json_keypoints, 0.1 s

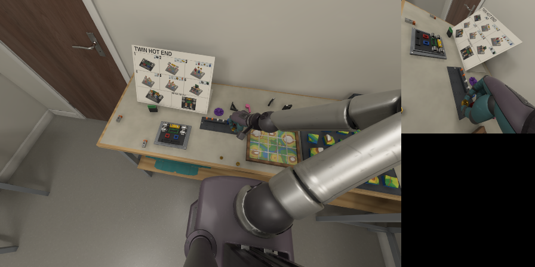R 423 59 88, 3 3 -100, 72 69 4, 4, tips 16 33 124, 17 59 125, 7 45 63, -10 42 57, -22 41 52. Base. Camera 5 162 790, 46 7 -88, 14 -99 0
{"arm": {"points": [419.8, 55.6, 207.9, 414.4, 50.5, 87.5, 431.6, 67.0, 88.4], "thumb": [15.6, 33.0, 123.8], "index": [17.0, 59.1, 125.4], "middle": [6.7, 44.6, 63.2], "ring": [-10.2, 41.8, 56.7], "little": [-21.6, 40.8, 51.5]}, "base": [0.0, 0.0, 0.000]}

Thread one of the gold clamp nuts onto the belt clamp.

{"arm": {"points": [444.6, 21.9, 246.3, 440.1, 18.5, 126.0, 455.8, 30.9, 126.8], "thumb": [18.2, 48.2, 119.5], "index": [18.9, 43.4, 119.4], "middle": [6.7, 44.4, 63.3], "ring": [-10.1, 42.5, 55.9], "little": [-21.5, 41.5, 50.7]}}
